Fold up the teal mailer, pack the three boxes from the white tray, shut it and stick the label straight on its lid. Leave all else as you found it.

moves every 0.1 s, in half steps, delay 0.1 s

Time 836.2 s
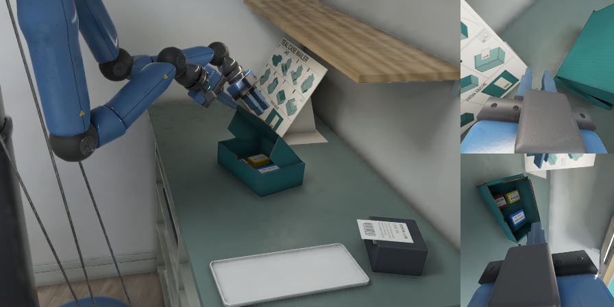C527 R510628569569559542551419530000e424618484 L538652619566572481444530423030e423612598

R506498500503494490500 L572508457527520513540
L566516455526520512540
L556530453526520512527
L544540451526518512500
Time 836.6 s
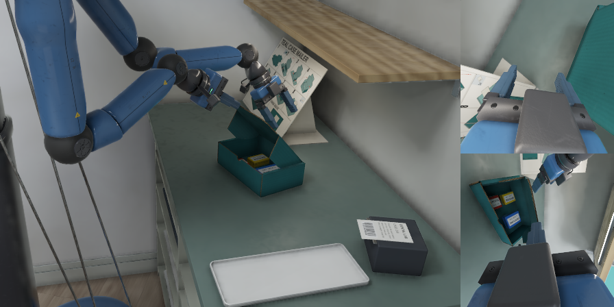C527 R511628569570554546545416530000e423618482 L553655609556582487430538440088e441604597

L527540454519512508500
L513536458509506505500
R498498499 L499528468
L492516479
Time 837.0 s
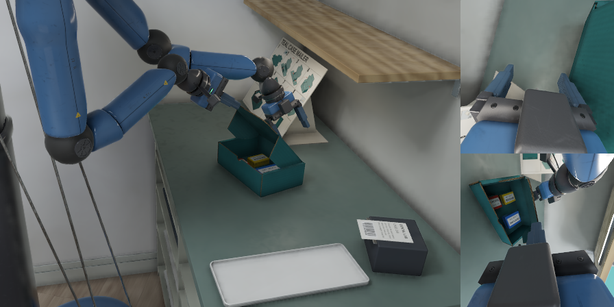C527 R512628569570554546545416530000e423618482 L559664599550586492423540451093e452597593

L491508489
hold
hold
hold
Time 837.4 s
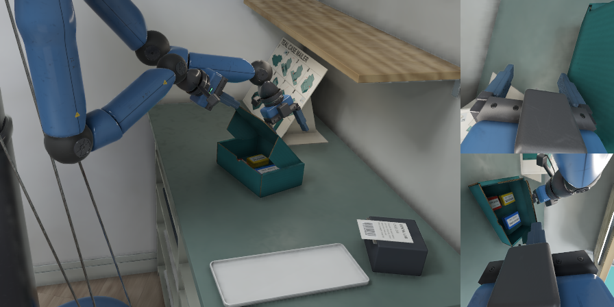C527 R511628569570554546545416530000e423618482 L558665597550586492423540450093e451597591

hold
hold
R502500501
hold
hold
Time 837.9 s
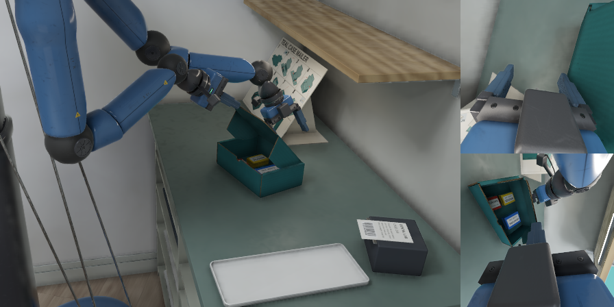C527 R512628569570554546545416530000e423618482 L558665597550586492423540450093e451597591

hold
R510506507501500498500
R521514513
R520514510
R511512505
